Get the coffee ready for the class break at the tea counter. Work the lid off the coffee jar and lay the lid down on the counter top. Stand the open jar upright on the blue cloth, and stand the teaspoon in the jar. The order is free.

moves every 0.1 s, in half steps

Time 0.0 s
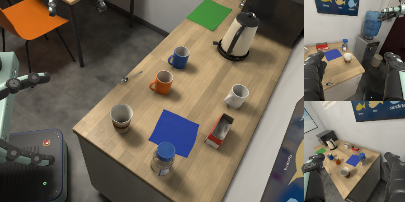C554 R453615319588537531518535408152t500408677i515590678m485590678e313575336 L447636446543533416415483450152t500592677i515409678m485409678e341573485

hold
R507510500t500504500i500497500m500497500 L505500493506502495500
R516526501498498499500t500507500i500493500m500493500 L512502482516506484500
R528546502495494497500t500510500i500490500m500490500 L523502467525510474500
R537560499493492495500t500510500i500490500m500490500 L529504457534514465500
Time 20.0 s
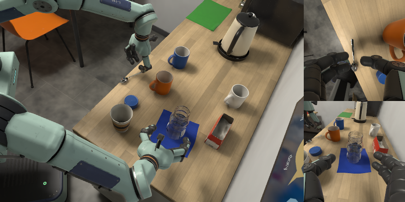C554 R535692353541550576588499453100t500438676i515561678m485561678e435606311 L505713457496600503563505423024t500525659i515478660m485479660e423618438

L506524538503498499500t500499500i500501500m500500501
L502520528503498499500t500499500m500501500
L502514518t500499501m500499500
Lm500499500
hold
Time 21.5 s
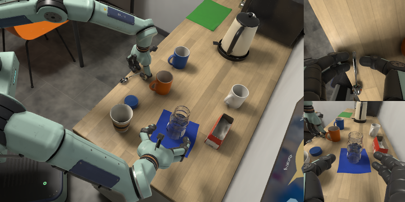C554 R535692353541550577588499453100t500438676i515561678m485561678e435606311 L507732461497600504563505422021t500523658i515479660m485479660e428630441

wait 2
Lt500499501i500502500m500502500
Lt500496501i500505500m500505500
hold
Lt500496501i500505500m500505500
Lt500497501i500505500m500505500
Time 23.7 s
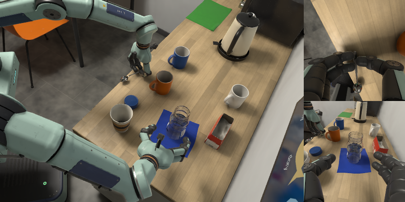C554 R535692353541550577588499453100t500438676i515561678m485561678e435606311 L507726461498600503562504422001t500515659i515491661m485491660e427627442

L506412487491512496500
L513402475484520491500
L522398457477532487500
L527402446473540483500t500496497i500504498m500502500
L531404441471542478500
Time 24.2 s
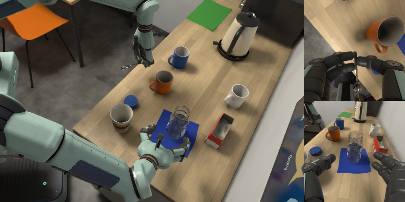C554 R535692353541550577588499453100t500438676i515561678m485561678e435606311 L512702453506599487542485411001t500515659i515491661m485491660e422615447

L532406439471542475500
L531406437470540472500
L533412438472540471500
L533418438474540467500
L534428436475538466500
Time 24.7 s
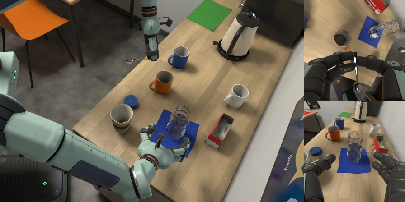C554 R535692353541550577588499453100t500438676i515561678m485561678e435606311 L520680437519590462505460408001t500515659i515491660m485492660e419611455

L535436435474536463500
L535444435477534460500
L537452433478532458500
L536458430479532456500
L537468428479528454500
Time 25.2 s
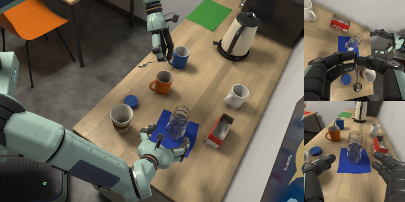C554 R535692353541550577588499453100t500438676i515561678m485561678e435606311 L531663417532570435456450425001t500515659i515491661m485492660e420613460

L537476428480526452500
L538486427481524450500
L539492425481522450500
L540496428482518449500
L537498428484516450500
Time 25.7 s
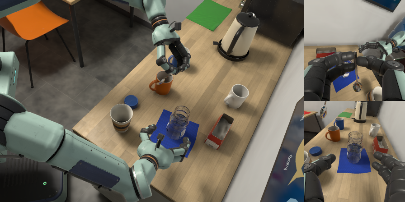C554 R535692353541550577588499453100t500438676i515561678m485561678e434606311 L541658398540542419423467445001t500515659i515491661m485492660e424623462

L535500435486512454500
L532500439488508458500
L527500450489504463500
L521502459490504469500
L518502466491502477500
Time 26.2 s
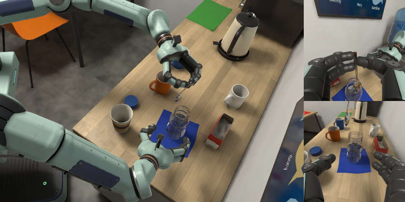C554 R535692353541550577588499453100t500438676i515561678m485561678e435606311 L549656383544518412411493454001t500515659i515491661m485492660e430637459

L514502473494502484500
L506500485497500491500
hold
hold
hold
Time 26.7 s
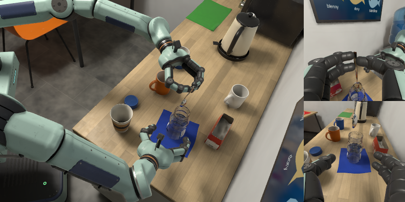C554 R535692353541550577588499453100t500438676i515561678m485561678e435606311 L550656380545513412411499455001t500515659i515491661m485492660e432641457

hold
L509514494
L516532487
L512558486t500495496m500501500
L505574496
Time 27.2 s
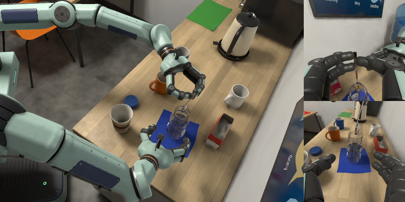C554 R535692353541550577588499453100t500438676i515561678m485561678e434606311 L553665378545513411411499455001t500515659i515491661m485492660e434648452

L498580506
L497576505
L497566501
L497554501
L499538502
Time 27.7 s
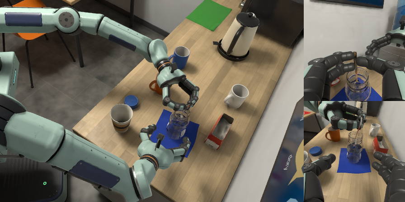C554 R535692353541550577588499453100t500438676i515561678m485561678e435606311 L552682379545513412411499455001t500515658i515491661m485491660e435657455

L499526502
L500512500
L500504500
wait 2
L500498500t500497499i500502499m500501500
L500496500t500500501i500501500m500501500
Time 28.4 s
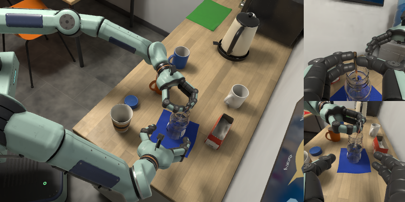C554 R535692353541550577588499453100t500438676i515561678m485561678e435606311 L552685379545513412411499455001t500515659i515491661m485491660e435659455

Lt500501500i500499500m500499500
L500496500
L500496500t500502499i500498500m500498500
L499492502t500503500i500496500m500496500
L494482508t500506500i500492500m500492500
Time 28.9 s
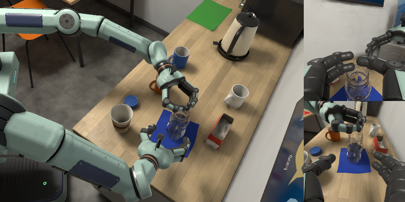C554 R535692353541550577588499453100t500438676i515561678m485561678e435606311 L552684379545513412411499455005t500517659i515489661m485490660e435658455

L490468518503500502500t500508500i500490500m500489500
L485454529508500503500t500510500i500489500m500488500
L480448540511502505500t500511501i500489499m500488499
L471444556516502509500t500511501i500489500m500488500
L466446567522500510500t500511504i500488501m500488501
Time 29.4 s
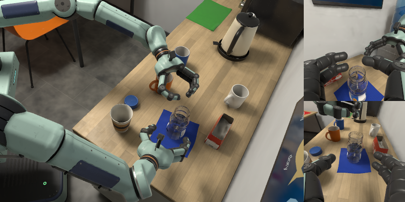C554 R535692353541550577589499453100t500438676i515561678m485561678e435606311 L548673387544521413411499455035t500531659i515473660m485473660e431642464

L464448570524500511500t500511508i500488506m500488506
L466456567524502511500t500508510i500491508m500491508
L472462558521502512500t500504505i500494507m500494507
L474468548518502510500t500501501
L479474537514502507500t500501499i500499501
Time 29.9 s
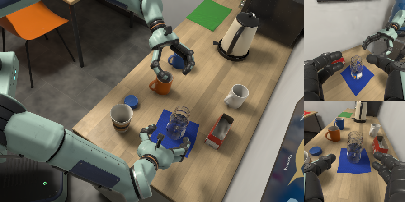C554 R535692353541550577589499453100t500438676i515561678m485561678e435606311 L540663402542539418411499454060t500542669i515460669m485460668e423623469

L484480530511500505500t500500499
L493488517508500503500t500498498
L497496505t500499499
hold
hold
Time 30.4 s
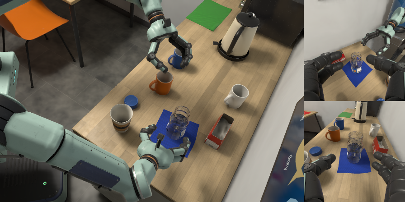C554 R535692353541550577588499453100t500438676i515561678m485561678e435606311 L537659408540546421411499454059t500542667i515460669m485459669e421619469

hold
hold
hold
hold
hold
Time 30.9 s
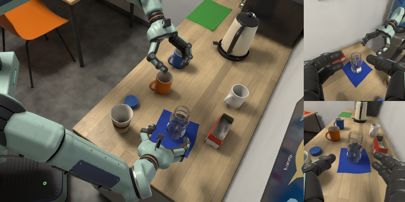C554 R535692353541550577588499453100t500438676i515561678m485561678e435606311 L537659407540546421411499454059t500542667i515460669m485459669e421619469

hold
hold
hold
hold
hold
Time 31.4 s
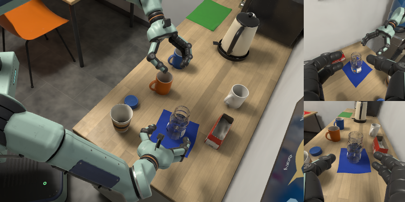C554 R535692353541550577588499453100t500438676i515561678m485561678e435606311 L537659407540546421411499454059t500542667i515460669m485459669e421619469

done
